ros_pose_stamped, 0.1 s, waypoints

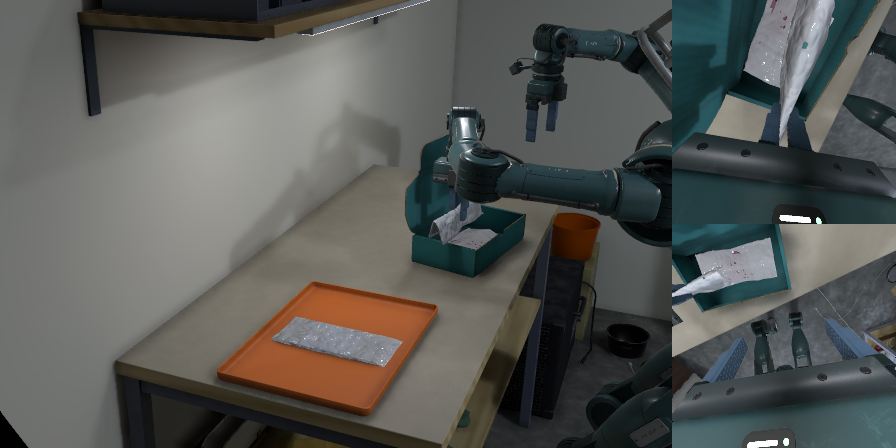R 402 -110 283, 0 0 -100, 0 -100 0, 110. L 488 113 127, -1 0 -100, -99 -17 1, 11. Base. Camera -231 1622 738, 53 -77 -36, -82 -57 1
right_pose: {position: {x: 0.4019, y: -0.1105, z: 0.2830}, orientation: {x: -1.000, y: 0.001, z: 0.000, w: 0.000}}
right_gripper: {position: 0.1100}
left_pose: {position: {x: 0.4877, y: 0.1134, z: 0.1273}, orientation: {x: 0.764, y: -0.645, z: -0.006, w: 0.004}}
left_gripper: {position: 0.0111}
base: {forward: 0.0000, left: 0.0000, turn_left: 0.000}

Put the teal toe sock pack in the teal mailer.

right_pose: {position: {x: 0.4017, y: -0.1104, z: 0.2832}, orientation: {x: -1.000, y: 0.001, z: 0.000, w: 0.001}}
left_pose: {position: {x: 0.4951, y: 0.0575, z: 0.1273}, orientation: {x: 0.707, y: -0.707, z: -0.004, w: 0.002}}
left_gripper: {position: 0.0109}
base: {forward: 0.0001, left: -0.0002, turn_left: 0.000}
